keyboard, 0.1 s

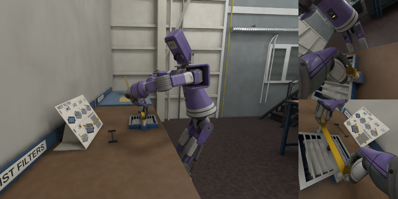R -67 359 1387, 1 100 0, -74 1 -67, 23, tips 14 28 124, 24 66 125, 6 66 125, -10 43 56. L -44 359 1118, 0 100 0, -82 0 -57, 24, tips 15 -27 124, 24 -66 125, 6 -66 125, -10 -44 56. Base. Camera 465, 0 19 98, 100 0 0

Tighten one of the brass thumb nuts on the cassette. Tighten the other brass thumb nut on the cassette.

R> e11 x15 L> e11 x15 thumb 0 -1 0
